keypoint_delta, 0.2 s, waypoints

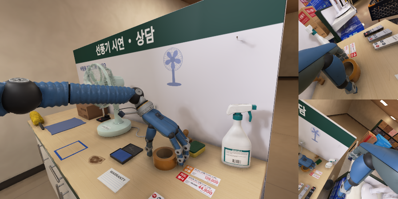R 219 -273 267, 0 100 0, 69 0 72, 154, tips 26 -17 196, 37 167 199, 7 168 200, -22 168 194. L 33 416 584, 0 100 0, -88 0 48, 134, tips 26 5 198, 37 -155 200, 7 -155 199, -22 -156 194. Camera 452, -2 24 97, 100 9 0

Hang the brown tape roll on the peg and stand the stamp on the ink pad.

R500500500 L500500500511500495489500506t500491500i500508500m500508500r500508500
